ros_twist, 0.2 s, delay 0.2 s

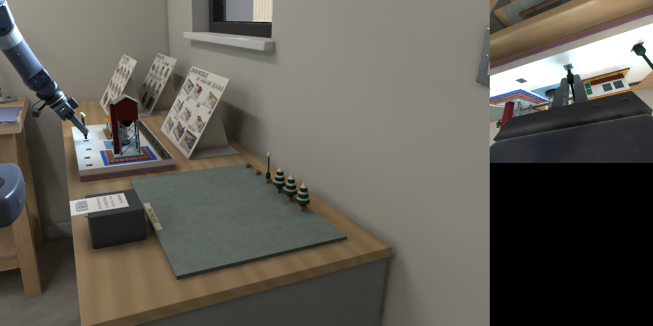R 357 389 78, 56 -1 -83, 1 100 0, 13. Base. Camera 303 -1121 452, 39 86 -33, 91 -40 1

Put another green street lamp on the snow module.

twist: {linear: {x: -0.004, y: 0.000, z: -0.015}, angular: {x: 0.00, y: 0.00, z: 0.00}}
gripper: {position: 0.009}
cmd_vel: {linear: {x: 0.000, y: 0.000}, angular: {z: 0.00}}
